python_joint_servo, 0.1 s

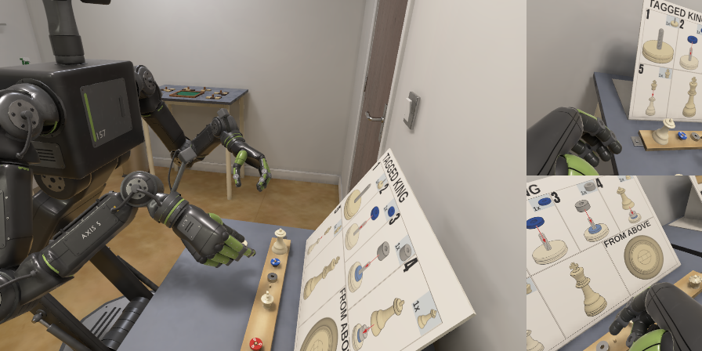R joints 11 30 -18 130 1 -77 100, 501 -201 92, 60 49 -64, 64 -77 1, 20, tips 15 22 125, 16 71 125, 6 43 75, -10 40 66, -21 39 60. L joints 13 25 -18 127 40 -67 61, 447 59 96, 7 -78 -62, -100 -9 0, 42, tips 15 -19 124, 21 -75 125, 4 -75 125, -12 -76 122, -28 -78 109. Torso joints 412. Base. Camera 627 -681 481, -17 89 -43, 98 20 2
right.servo_j([0.190, 0.531, -0.322, 2.273, 0.019, -1.350, 1.746])
right.gripper.move(0.020)
right.move_thumb(0.015, 0.022, 0.125)
right.move_index(0.016, 0.071, 0.125)
right.move_middle(0.006, 0.043, 0.075)
right.move_ring(-0.010, 0.040, 0.066)
right.move_little(-0.021, 0.039, 0.060)
left.servo_j([0.232, 0.435, -0.312, 2.209, 0.696, -1.163, 1.056])
left.gripper.move(0.042)
left.move_thumb(0.015, -0.019, 0.124)
left.move_index(0.021, -0.075, 0.125)
left.move_middle(0.004, -0.075, 0.125)
left.move_ring(-0.012, -0.076, 0.122)
left.move_little(-0.028, -0.078, 0.109)
torso.move(0.412)
base.move(0.000, 0.000, 0.000)

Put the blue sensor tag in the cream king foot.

right.servo_j([0.211, 0.477, -0.371, 2.197, -0.039, -1.309, 1.750])
right.move_little(-0.021, 0.038, 0.059)
left.move_thumb(0.015, -0.018, 0.124)
left.move_index(0.021, -0.076, 0.125)
left.move_ring(-0.012, -0.077, 0.122)
left.move_little(-0.028, -0.077, 0.109)
